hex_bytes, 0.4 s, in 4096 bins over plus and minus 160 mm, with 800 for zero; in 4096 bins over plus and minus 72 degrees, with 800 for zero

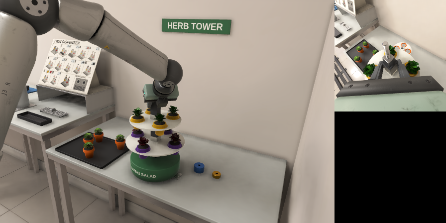R -36 281 820, -20 66 72, 96 0 27, 38. Base. Camera 560, 1 35 94, 100 -2 0

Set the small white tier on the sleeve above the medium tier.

7ED8057688008008008A8800800800
